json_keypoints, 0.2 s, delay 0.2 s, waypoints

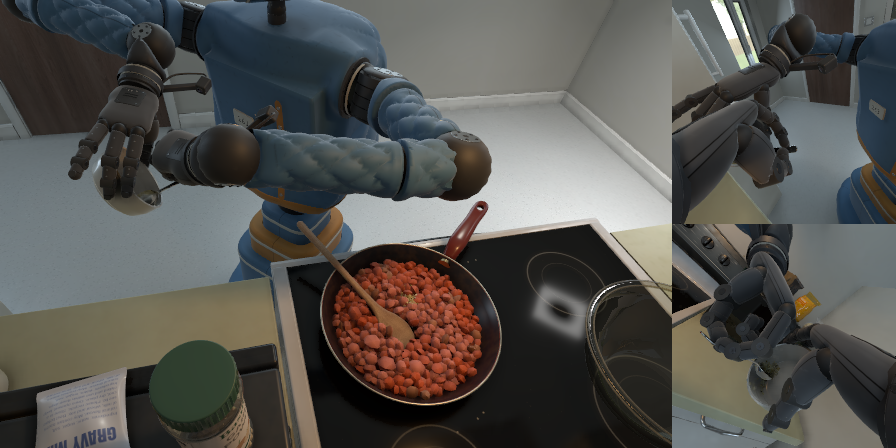R 513 53 214, 48 13 -87, 71 53 47, 96, tips 11 -14 120, 29 110 121, 6 107 127, -22 144 97. L 435 106 201, -36 -25 -90, -16 97 -21, 0, tips 17 -36 108, 24 -51 109, 6 -44 68, -13 -41 61. Camera 772 538 644, -61 -31 -73, -52 85 8
{"right": {"points": [455.6, 37.1, 318.4, 472.4, 22.2, 187.0, 554.3, 83.4, 241.8], "thumb": [11.1, -13.9, 120.1], "index": [29.5, 109.6, 121.0], "middle": [5.6, 106.8, 127.4], "ring": [-21.8, 143.9, 96.8]}, "left": {"points": [478.1, 135.7, 308.9, 433.0, 115.3, 199.1, 436.1, 96.0, 203.2], "thumb": [16.6, -35.9, 107.6], "index": [24.3, -51.2, 108.8], "middle": [5.6, -43.7, 68.5], "ring": [-13.3, -41.4, 61.3]}}

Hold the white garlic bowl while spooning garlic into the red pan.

{"right": {"points": [456.5, 38.1, 319.5, 474.0, 23.3, 189.2, 553.3, 82.2, 240.9], "thumb": [11.8, 3.4, 124.9], "index": [28.0, 98.0, 125.0], "middle": [5.6, 94.0, 128.4], "ring": [-21.6, 144.0, 96.7]}, "left": {"points": [466.6, 123.3, 311.6, 442.2, 124.2, 193.7, 443.5, 103.7, 195.0], "thumb": [18.1, -39.5, 105.1], "index": [24.3, -48.3, 107.4], "middle": [5.6, -43.7, 68.2], "ring": [-13.3, -41.4, 61.4]}}
